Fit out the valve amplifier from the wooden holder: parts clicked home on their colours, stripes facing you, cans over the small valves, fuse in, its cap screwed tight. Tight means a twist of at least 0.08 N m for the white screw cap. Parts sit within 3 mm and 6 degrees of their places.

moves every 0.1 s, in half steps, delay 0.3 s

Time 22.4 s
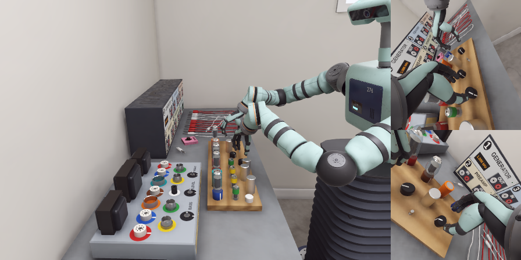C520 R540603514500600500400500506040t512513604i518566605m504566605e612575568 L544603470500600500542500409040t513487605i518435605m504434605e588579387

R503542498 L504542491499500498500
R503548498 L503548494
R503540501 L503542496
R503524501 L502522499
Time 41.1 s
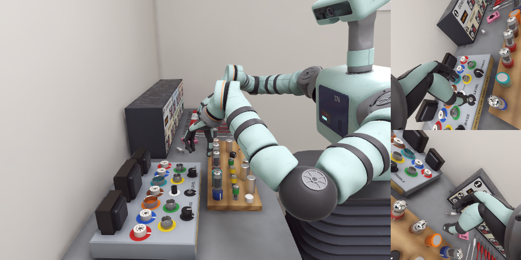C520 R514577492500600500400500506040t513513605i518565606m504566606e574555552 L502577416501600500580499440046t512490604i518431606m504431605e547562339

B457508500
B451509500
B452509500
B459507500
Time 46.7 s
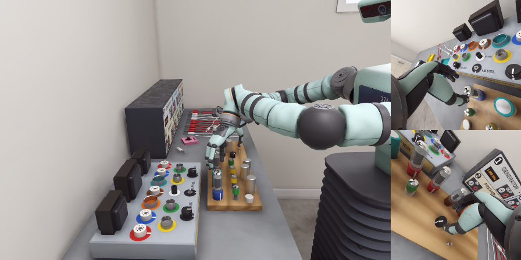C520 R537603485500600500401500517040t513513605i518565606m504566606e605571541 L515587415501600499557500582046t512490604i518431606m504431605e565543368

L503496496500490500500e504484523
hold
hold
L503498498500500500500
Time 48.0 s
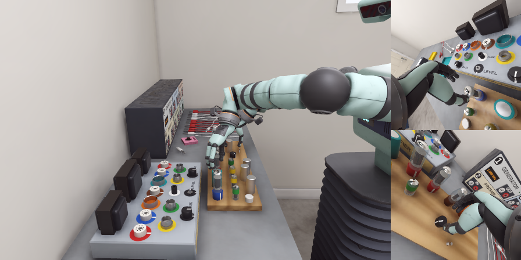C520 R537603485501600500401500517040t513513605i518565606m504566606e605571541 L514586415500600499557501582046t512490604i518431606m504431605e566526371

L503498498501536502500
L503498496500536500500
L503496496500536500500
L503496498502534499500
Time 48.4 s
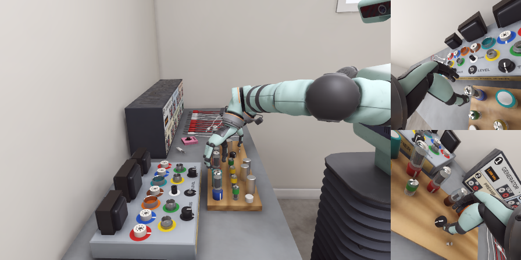C520 R537603485501600500401500517040t513513605i518565606m504566606e605571541 L515586415500600499578500563046t512490604i518431606m504431605e566527363

L502496499502534499500
L502498499500536500500
L503498498500536500500
L503498498500536500500
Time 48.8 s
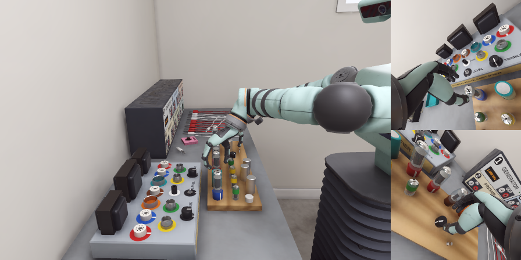C520 R537603485501600500401500517040t513513605i518565606m504566606e605571541 L515586414500600499592500539046t512490604i518431606m504431605e566530355

L502496499503536501500
L503498498502536499500
L503498498500536500500
L502496499500536500500
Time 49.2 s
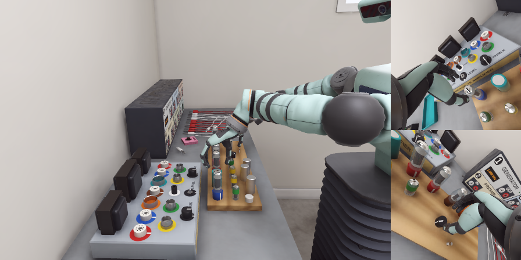C520 R537603485501600500401500517040t513513605i518565606m504566606e605571541 L515586414500600499599500512046t512490604i518431606m504431605e567533348

L502496499500536500500
L503496498500536500500
L503498498500536500500
L502498499502536499500
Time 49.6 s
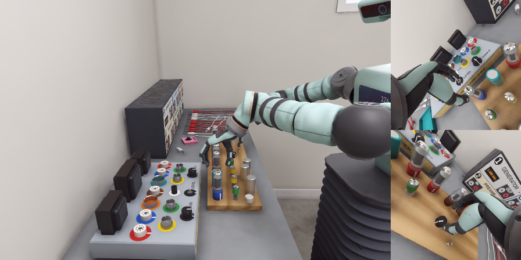C520 R537603485501600500401500517040t513513605i518565606m504566606e605571541 L515586414500600499599500484046t512490604i518431606m504431605e569536342

L502498499502536499500
L503496498501536502500
L503498498500536500500
L502496499500536500500
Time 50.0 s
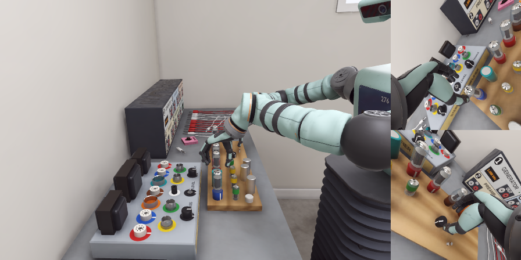C520 R537603485501600500401500517040t513513605i518565606m504566606e605571541 L515587415500600500590500457046t512490604i518431606m504431605e570539338

L502498499500536500500
L503498498500536500500
L504498500500536500500
L503496501500536500500
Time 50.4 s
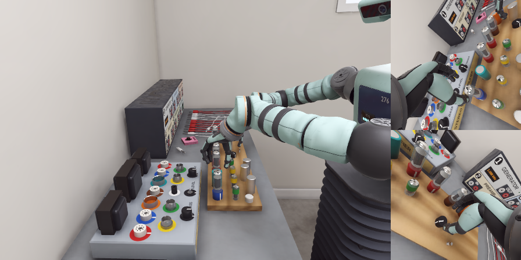C520 R537603485501600500401500517040t513513605i518565606m504566606e605571541 L515586414500600500575500434046t512490604i518431606m504431605e571541336

L502496499500536500500
L502498499500536500500
L504498500500538500500
L503498498500536500500
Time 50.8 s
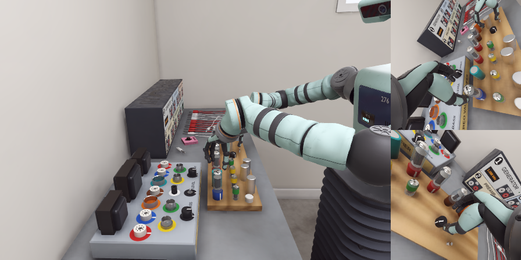C520 R537603485501600500401500517040t513513605i518565606m504566606e605571541 L515586415500600500554500416046t512490604i518431606m504431605e571544336

L502498499500536500500
L502496499500536500500
L504496500500536500500
L504496500501536502500
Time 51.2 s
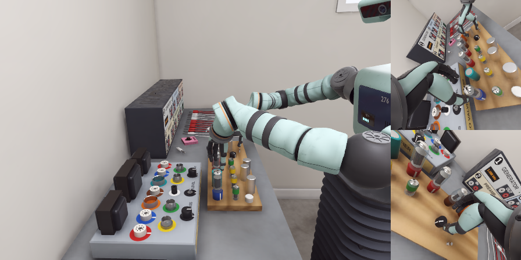C520 R537603485501600500401500517040t513513605i518565606m504566606e605571541 L515587414500600500529500404046t512490604i518431606m504431605e570547339

L502498499501536502500
L502498499500534500500
L504496500498528501500
L504496500498520501500
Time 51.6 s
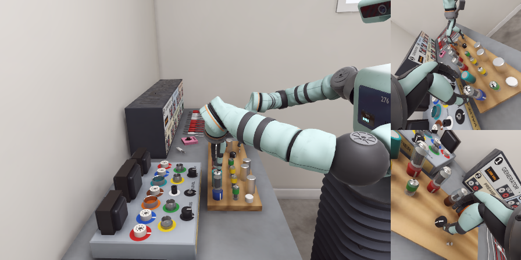C520 R537603485501600500401500517040t513513605i518565606m504566606e605571541 L515587414500600500501500400046t512490604i518431606m504431605e569549345

L503498498500510500500
hold
hold
L502496499
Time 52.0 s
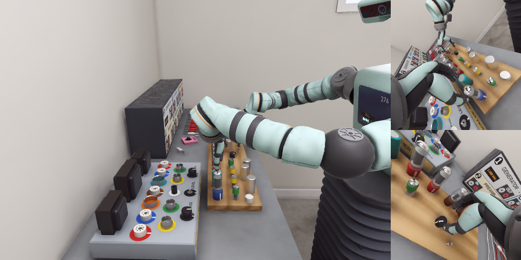C520 R537603485501600500401500517040t513513605i518565606m504566606e605571541 L516586415500600500479500402046t512490604i518431606m504431605e567549351

hold
L503500501
L503516501498496501500
L501534502498492501500
L501542502500494500500
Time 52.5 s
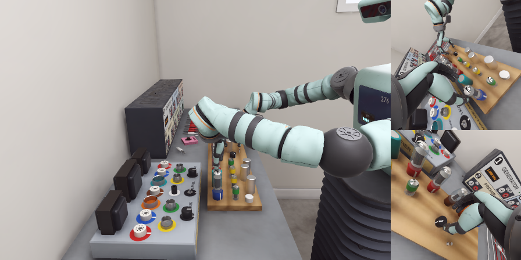C520 R537603485501600500401500517040t513513605i518565606m504566606e605571541 L515587415500600500478501402046t512490604i518431606m504431605e567549351

L502542499
L503540498
L503534498
L503520498
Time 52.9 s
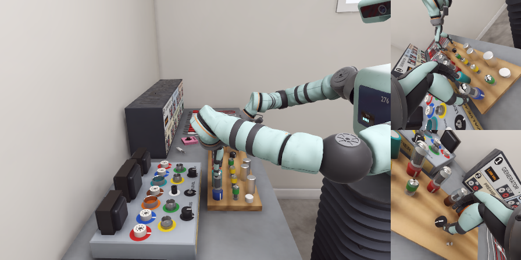C520 R537603485501600500401500517040t513513605i518565606m504566606e605571541 L515593415500600500482500402046t512490604i518431606m504431605e567553351

hold
hold
Lt500497500i500503500m500503500
Lt500494500i500505500m500505500
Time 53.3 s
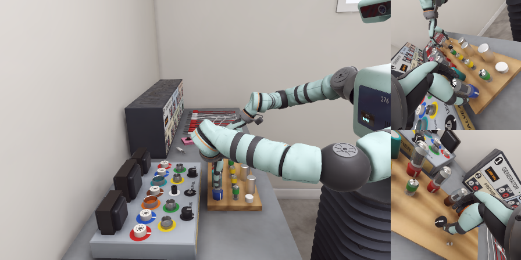C520 R537603485501600500401500517040t513513605i518565606m504566606e605571541 L515601415500600500482500402046t512490604i518431606m504431605e568557352

L502496499m500505500
Lt500495500i500505500m500505500
Lt500496500i500506500m500505500
Lt500496500i500506500m500505500
Lt500496500i500506500m500505500
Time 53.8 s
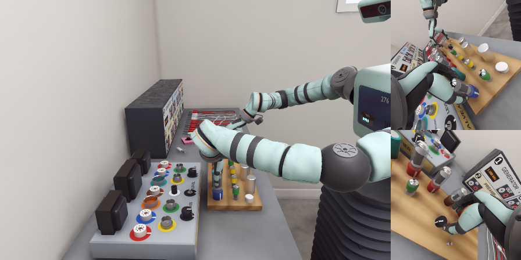C520 R537603485501600500401500517040t513513605i518565606m504566606e605571541 L515601415500600500482500402038t512486605i518435606m504435605e568557352

Lt500496500i500506500m500505500
Lt500495500i500506500m500505500
Lt500501500i500501500m500505500
Lm500503500
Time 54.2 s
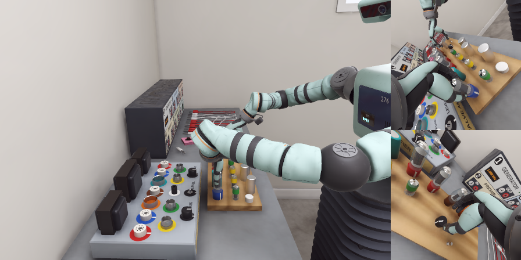C520 R537603485501600500401500517040t513513605i518565606m504566606e605571541 L515601415500600500482500402027t512482605i518442606m504441605e568557352

Lt501493498i499506498m500501499
Lt501488498i499508498
Lt501490498i499506498
L503494498t501492499i500506499
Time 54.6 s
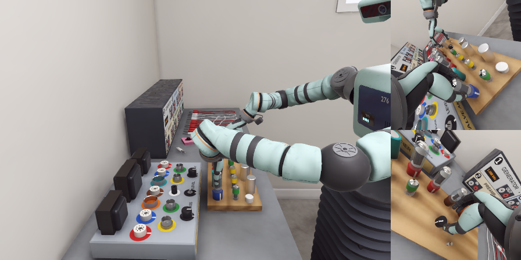C520 R537603485501600500401500517040t513513605i518565606m504566606e605571541 L515601415500600500482500402025t512483605i518444606m504446606e568557352

R503496498499500503500 L503476498
L503456498500498500500
L505442493500492500500i499507498m500502499e497466486
R502496499500502500500 L506438485500484500500
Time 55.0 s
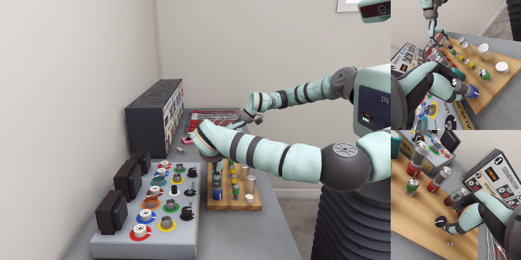C520 R537603485501600500401501517040t513513605i518565606m504566606e605571541 L515601415500600500482500402023t512481605i518445606m504445605e568557351

R502496499 L508454477500474500500t501491498
L510472472500468500500t501490498i500508498
L510480469500466500500
L510482469502466499500
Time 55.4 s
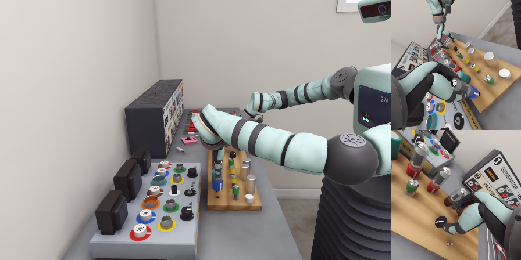C520 R537603485499600500402500518040t513513605i518565606m504566606e605571541 L516590414500600500488500401023t512481605i518445606m504445605e568551347

L510480469502466499500
L511480471500464500500
L511482471500464500500
L509480470500466500500
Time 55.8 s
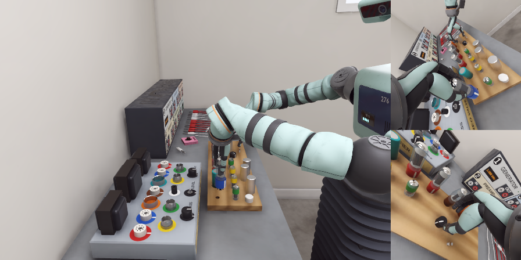C520 R537603485500600500402500518040t513513605i518565606m504566606e605571541 L517585407500600500514500401023t512481605i518445606m504445605e572548335

L509480470500466500500
L510480472500466500500
L510480472499466498500
L511480471501466497500
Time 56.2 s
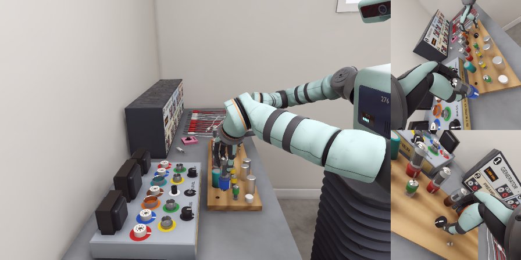C520 R537603485500600500402500518040t513513605i518565606m504566606e605571541 L519582401500600500540500408023t512481605i518445606m504445605e577544326

L510482469500466500500
L510482472500466500500
L508484477500472500500
L505488484500482500500
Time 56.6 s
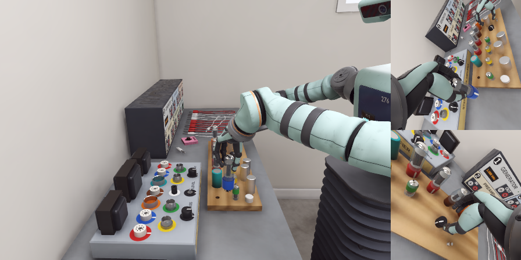C520 R537603485500600500402500518040t513513605i518565606m504566606e605571541 L521578394501600500563500422023t512481605i518445606m504445605e581538320

L504492491500490500500
hold
hold
hold
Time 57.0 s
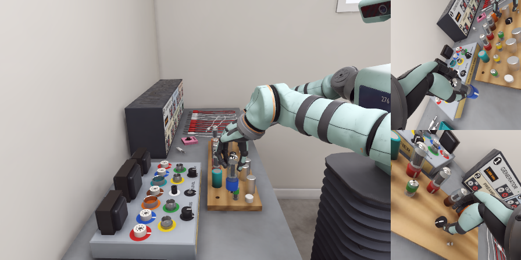C520 R537603485499600500402500518040t513513605i518565606m504566606e605571541 L522575389500600500578500437023t512481605i518445606m504445605e585535316

hold
hold
R503498501
hold
R503496501
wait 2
R504520500
R504544500500498500500
R503548501
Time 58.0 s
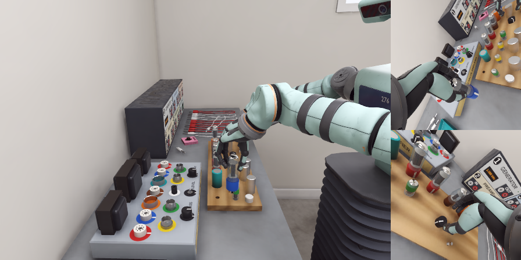C520 R537603485499600500402500518040t513513605i518565606m504566606e605571541 L522575389501600500579500438023t512481605i518445606m504445605e585534316

R501542502
R503524501
hold
hold
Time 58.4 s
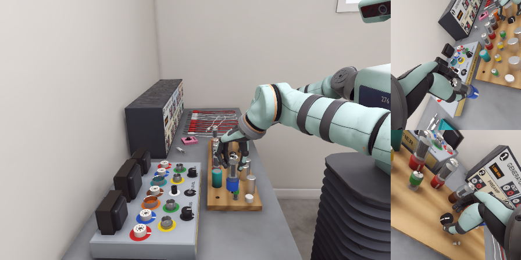C520 R538611485500600500401500517040t513513605i518565606m504566606e607575540 L522575389501600500579500438023t512481605i518445606m504445605e585534316

Rt500503500i500497500m500497500
Rt500505500i500494500m500494500
Rt500505500
Rt500505500i500494500m500494500
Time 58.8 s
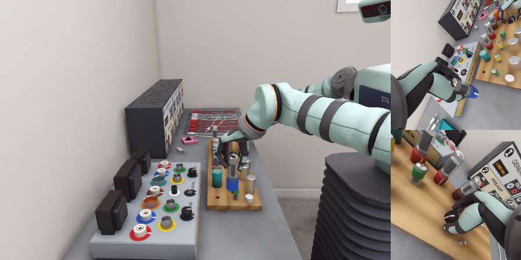C520 R538614485500600500401500517040t513513605i518565606m504566606e608577540 L522575389501600500579500438023t512481605i518445606m504445605e585534316

Rt500505500i500494500m500494500
Rt500505500i500494500m500494500
Rt500505500i500494500m500494500
Rt500500499i500499500m500494500
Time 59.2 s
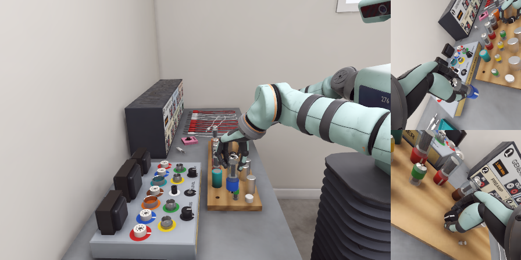C520 R538614485500600500401500517027t513518605i518558606m504559606e608577540 L522575389501600500579500438023t512481605i518445606m504445605e585534316

Rt500504499i500496499m500499499
Rt500510498i500494498m500499498
R502494499t501512497
R502474499t501511498i499494498m500498499
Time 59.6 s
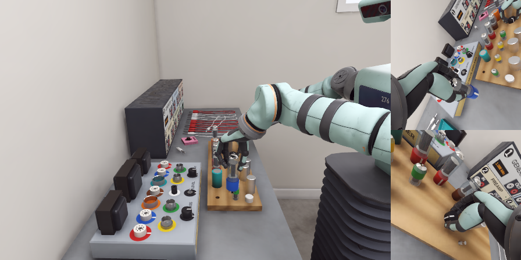C520 R538614485500600500401500517023t513519605i518555606m504553606e608576540 L522575389501600500579500438023t512481605i518445606m504445605e585534316

R501454497500498500500m500497499
R503442485500488500500t501507499i499495499
R506440469500476500500
R507446459500468500500m500498500
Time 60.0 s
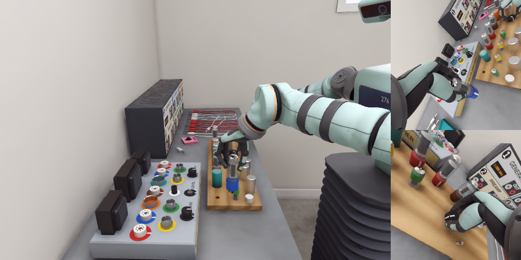C520 R538611485500600500401500517021t513521604i518555606m504555605e608576540 L522575389501600500579500438023t512481605i518445606m504445605e585534316

R506454458500464500500
R507456455500462500500
R507456455500462500500
R507458455500464500500
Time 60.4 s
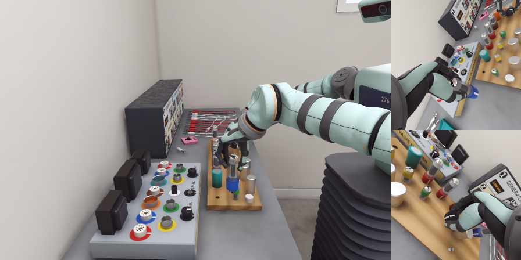C520 R538599478500600500400500497022t513520605i517555606m504554605e604570540 L522575389501600500579500438023t512481605i518445606m504445605e585534316

R507458455500464500500
R506458453500462500500e474494478
R504458454500462500500 Lm500501501
R505458456500464500500
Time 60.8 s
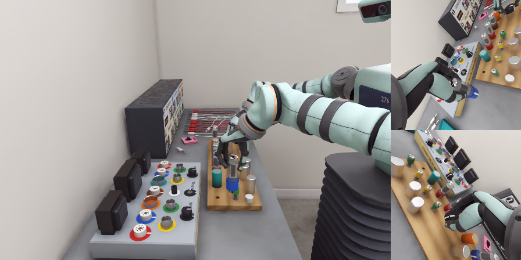C520 R539590468500600500405500469022t513520605i517555606m504555606e599566538 L522575389501600500579500438023t512481605i518445606m504445605e585534316

R508458457498466501500
R506466465498472501500
R504476475499478498500
R504484486499488498500
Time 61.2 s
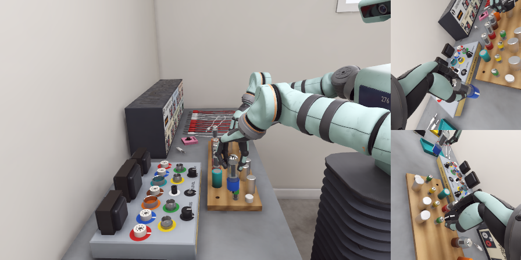C520 R540582458500600501417500444022t513520605i517555606m504555606e593563533 L522575389501600500579500438023t512481605i518445606m504445606e585534316

hold
hold
hold
hold
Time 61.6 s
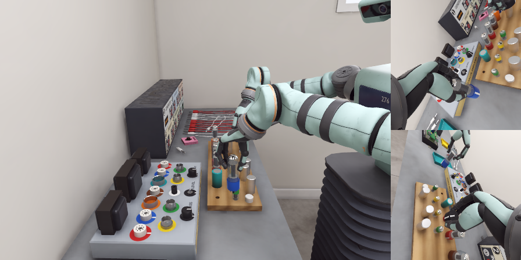C520 R541577453500600500426500433022t513520605i517555606m504555606e589561530 L522575389501600500579500438023t512481605i518445606m504445606e585534316

R503498501
B508503500
B522507500
R495500498500500500500 B535511501
B543513501
Lt501490498m500502499 B546514501
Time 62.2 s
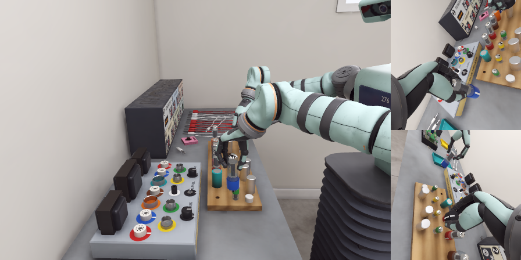C520 R540577453499600500426499433022t513520605i517555606m504555606e588561529 L521574388500600500579500438023t512481605i518445606m504445606e584534315

R499498498 B542513500
B533511500
B520506501
L516488505
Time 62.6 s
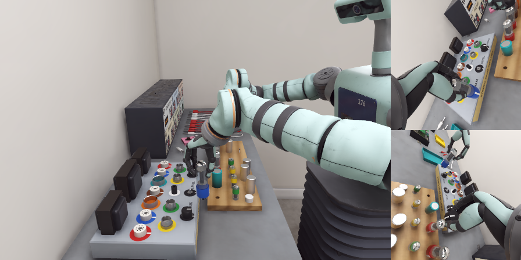C520 R518578447500600500426500433022t513520605i517555606m504555606e570562525 L499576383501600500579499439023t512481605i518445606m504445606e566535311

hold
hold
hold
hold
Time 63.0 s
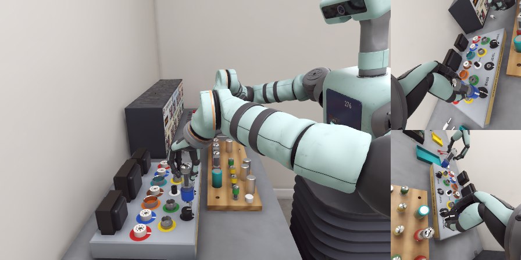C520 R512578445500600500426500433022t513520605i517555606m504555606e560561523 L493575381501600500579500439023t512481605i518445606m504445606e557534307

hold
hold
hold
hold
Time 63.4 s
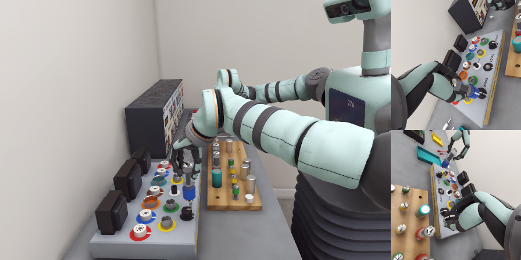C520 R512578445500600500426500433022t513520605i517555606m504555606e560561522 L493575381501600500579500439023t512481605i518445606m504445606e557534308

hold
R491506480 L472498504
R478516457 L439498506
R469522440 L415498508
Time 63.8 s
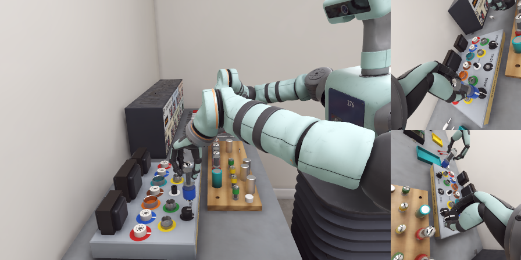C520 R512577445500600500426500433022t513520605i517555606m504555606e560561522 L494575381500600500579500439023t512481605i518445606m504445606e557534308

R465526428t500508498i500494498m500497499 L403498510499502503500
R465528424t500509498i500493498 L407506510
R465528424t500510498 L422516509
R465526424t501510498 L455528505
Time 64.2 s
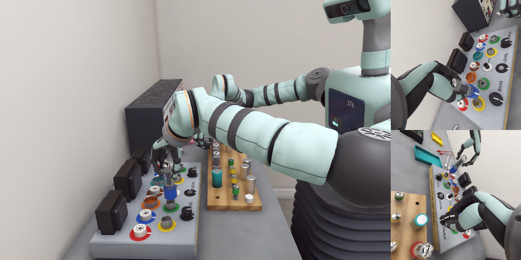C520 R506582435500600500426500433022t513520605i518555606m504555606e556563515 L479575382501600500579499438023t512481605i518445606m504445606e551536315

R467528424 L485536502
R473534435 L500524500
R480540452
R488542475
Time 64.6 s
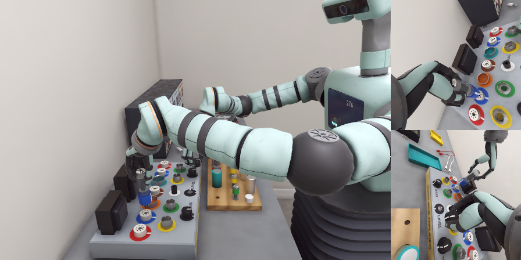C520 R499588420501600500426500433021t512521605i518555606m503554606e549566498 L465580384501600500578499438023t512481605i518445606m504445606e543541328

R497538495
R502522503t501508499i500494499
Rt501507499i500495499m500498499
hold
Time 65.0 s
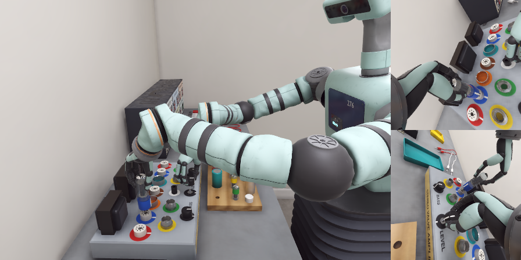C520 R494598409500600500426500433021t512520605i518554606m503554606e548569487 L465583383500600500578500438023t512481605i518445606m504445606e543543328

hold
R503498501500504500500t502512497i499493498m500497499 L504502500501502502500t502485496i499511496m500504498
R503502501500506500500t502514497i499492498m500496499 L503508498t503482495i499513495
R502506499500506500500i499491497 L502510499m500505498
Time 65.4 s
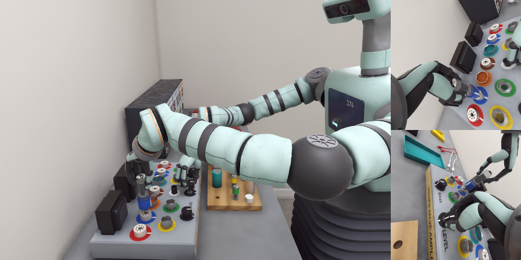C520 R494600409500600500426500433021t512520605i518554606m503554605e549571487 L465583384500600500578500438023t512481605i518445606m504445606e543543328

R503508501500504500500m500495498 L503510501
R501512502i499490497 L504510503t502482495
R501512502 L504510503
R501508502 L503508501
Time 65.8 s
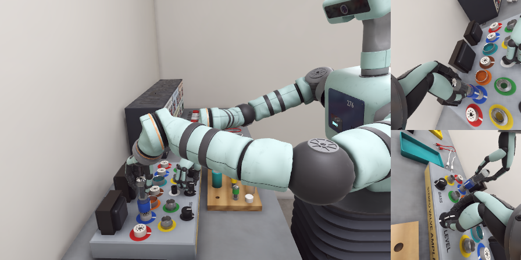C520 R494602409500600500423500436020t513521605i518554606m503554606e549572486 L464586383499600500578501437022t512480605i518445605m503446605e544544327

hold
hold
L503508501t503479494i498515495m500505498
L503514501t503473491i498519493m500507497
